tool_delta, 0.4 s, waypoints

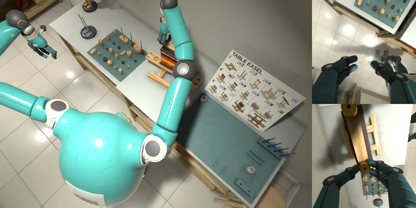R 44 815 672, 1 100 -1, -71 0 -71, 18, tips 0 -18 145, 12 16 146, -12 18 146. L -562 801 579, 0 100 0, 95 0 -33, 30, tips 0 25 146, 12 -23 147, -12 -23 147. Base. Camera 1102, -2 93 36, 100 2 0

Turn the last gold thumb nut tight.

R502501501500499611485t500504499i500497500m500496499 L500500500500500500499t500501500i500500500m500500500
